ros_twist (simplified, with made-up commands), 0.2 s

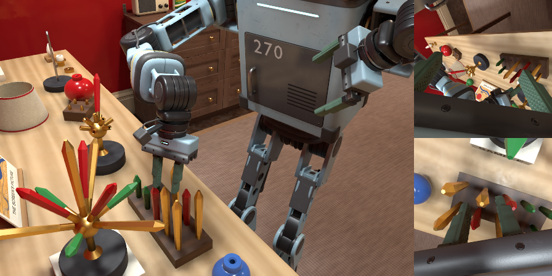R 530 -12 181, 25 7 -97, 28 -96 0, 36. L 276 187 401, -14 -69 -71, 64 48 -59, 110. Base. Camera 921 436 697, -64 -54 -55, -66 75 2

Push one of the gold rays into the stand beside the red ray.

right_twist: {linear: {x: 0.033, y: 0.009, z: -0.133}, angular: {x: 0.00, y: 0.00, z: 0.00}}
right_gripper: {position: 0.036}
left_twist: {linear: {x: 0.000, y: 0.000, z: 0.000}, angular: {x: 0.00, y: 0.00, z: 0.00}}
left_gripper: {position: 0.110}
cmd_vel: {linear: {x: 0.000, y: 0.000}, angular: {z: 0.00}}
